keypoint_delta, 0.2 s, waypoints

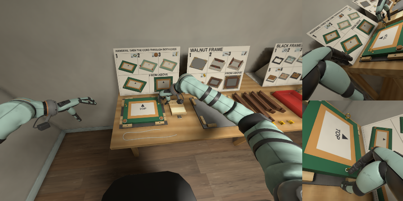R 78 468 397, 1 100 0, -89 1 45, 10, tips 12 23 104, 12 56 106, 5 37 63. L -308 406 287, 32 94 14, -53 31 -79, 81, tips 13 10 103, 18 -89 104, 3 -90 105. Base. Head -5 42. Camera 517, 1 75 66, 100 -1 0

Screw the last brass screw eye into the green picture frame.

R492501495495499502503499498t500500500i500499499m500500500 L500500500t500500500i500500500m500500500
